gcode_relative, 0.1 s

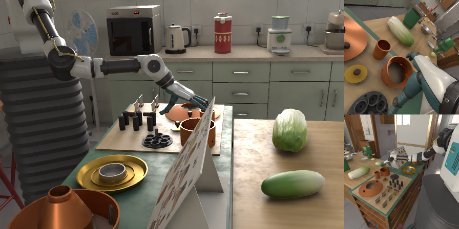R 460 -591 115, 0 0 -100, 94 -35 0, 96, tips 15 -36 106, 21 130 107, 4 130 108, -13 131 105, -31 124 85. Base. Camera 37 -1675 567, 30 88 -36, 94 -34 -4

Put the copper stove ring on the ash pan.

G91 G1 X7.3 Y-5.4 Z1.0 A0.0 B0.0 C-1.5 S96.0
